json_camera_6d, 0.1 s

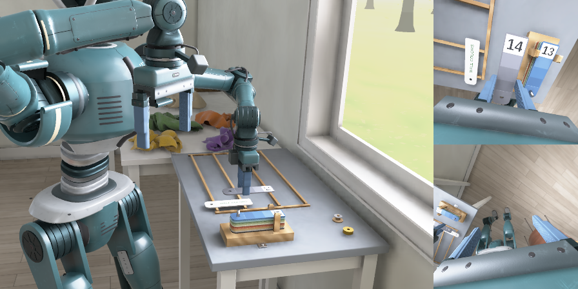R -92 -22 836, -2 94 33, -53 27 -81, 110. L 77 123 1339, -3 94 33, 21 33 -92, 39. Base. Camera 668, 3 -94 -33
{"right": {"position": [-0.092, -0.022, 0.836], "rotation": [0.849, 0.193, -0.491, -0.527, 0.267, -0.807], "gripper": 0.110}, "left": {"position": [0.077, 0.123, 1.339], "rotation": [0.976, -0.047, 0.211, 0.214, 0.326, -0.921], "gripper": 0.039}, "base": [0.000, 0.000, 0.000]}

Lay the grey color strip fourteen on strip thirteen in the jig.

{"right": {"position": [-0.092, -0.022, 0.836], "rotation": [0.849, 0.193, -0.491, -0.527, 0.267, -0.807], "gripper": 0.110}, "left": {"position": [0.089, 0.136, 1.294], "rotation": [0.977, -0.048, 0.210, 0.214, 0.324, -0.922], "gripper": 0.033}, "base": [0.000, 0.000, 0.000]}
